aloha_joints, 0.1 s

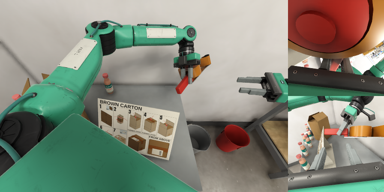R joints 69 46 -68 87 150 -66 -79, 612 -116 420, -20 96 -21, 98 20 0, 50. L joints 93 27 -98 73 139 -93 29, 592 82 359, -59 -41 -70, -7 -84 54, 22. Torso joints 732. Base. Head 31 50. Camera 124 39 758, 55 33 -77, 51 -86 0
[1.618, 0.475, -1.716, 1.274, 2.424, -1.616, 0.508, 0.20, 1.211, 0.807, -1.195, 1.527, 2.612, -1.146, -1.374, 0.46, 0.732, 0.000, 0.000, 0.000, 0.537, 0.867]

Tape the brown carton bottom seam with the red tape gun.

[1.619, 0.478, -1.716, 1.282, 2.417, -1.607, 0.507, 0.00, 1.209, 0.808, -1.196, 1.527, 2.612, -1.145, -1.377, 0.46, 0.737, 0.000, 0.000, 0.000, 0.537, 0.867]
